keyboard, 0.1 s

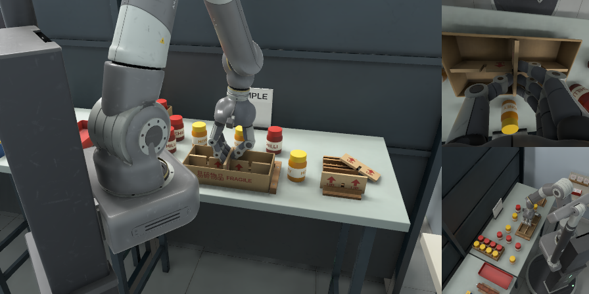R 22 522 926, -11 99 2, -96 -12 25, 2, tips 0 -15 175, 30 10 178, 0 11 178, -30 11 178. Camera 591, 0 48 88, 100 1 0

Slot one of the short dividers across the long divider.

> f3 x2
